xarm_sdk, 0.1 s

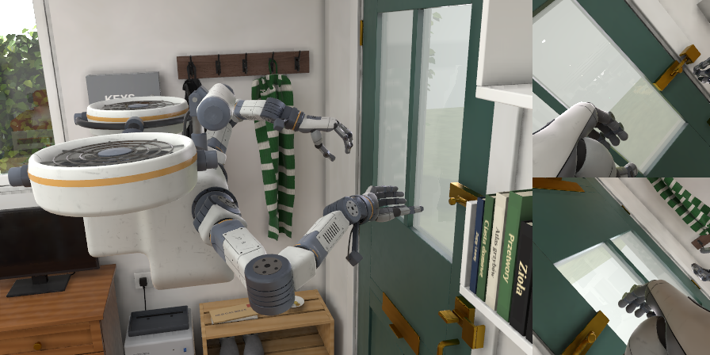R 509 -172 1408, 100 -1 1, 1 97 -24, 70, tips 15 4 124, 21 89 125, 4 89 125, -13 90 122, -27 91 108. L 430 111 1480, 48 -9 -87, -81 32 -49, 32, tips 15 -24 124, 21 -70 125, 4 -71 125, -13 -71 122, -27 -73 109. Camera 2 -1208 1821, 16 95 -28, 98 -17 -4
right.set_servo_cartesian([508.8, -172.0, 1408.1, -88.8, 76.0, -89.2])
right.set_gripper_position(620)
right.move_thumb(15.2, 4.2, 124.3)
right.move_index(20.9, 89.2, 125.4)
right.move_middle(4.3, 89.2, 124.9)
right.move_ring(-12.7, 89.9, 121.8)
right.move_little(-27.5, 91.2, 108.4)
left.set_servo_cartesian([430.3, 111.5, 1479.8, -150.8, 4.7, -108.9])
left.set_gripper_position(281)
left.move_thumb(15.3, -23.6, 124.2)
left.move_index(21.0, -69.9, 125.2)
left.move_middle(4.1, -70.8, 125.4)
left.move_ring(-12.9, -70.6, 121.5)
left.move_little(-27.2, -72.8, 109.2)

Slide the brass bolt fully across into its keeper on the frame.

right.set_servo_cartesian([502.7, -172.0, 1408.0, -88.8, 76.0, -89.2])
right.move_thumb(15.5, 4.4, 124.1)
right.move_index(20.9, 89.6, 125.2)
right.move_middle(4.3, 89.3, 124.9)
right.move_ring(-12.7, 89.5, 121.2)
right.move_little(-27.3, 91.1, 108.4)
left.set_servo_cartesian([430.7, 111.6, 1479.3, -150.9, 4.7, -108.9])
left.set_gripper_position(287)
left.move_thumb(15.4, -23.6, 124.2)
left.move_index(20.9, -70.1, 125.2)
left.move_middle(4.3, -71.5, 125.2)
left.move_little(-27.1, -72.7, 109.2)
